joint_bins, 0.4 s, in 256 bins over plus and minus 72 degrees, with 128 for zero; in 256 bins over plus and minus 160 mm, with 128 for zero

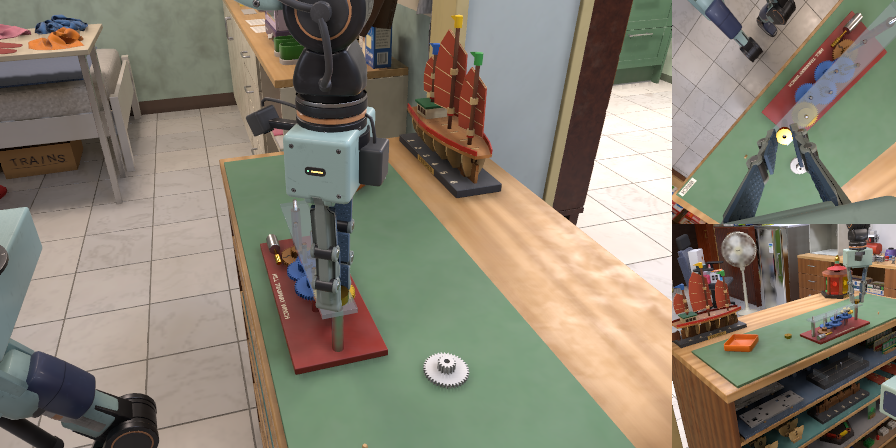R joints 29 26 5 91 -2 64 8, 490 -225 113, -1 0 -100, 54 84 0, 24. Torso joints 287. Base. Camera 378 -682 465, 21 83 -51, 97 -26 -2

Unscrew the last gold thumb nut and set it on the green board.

139 129 143 128 121 129 53 28 128 128 128 128
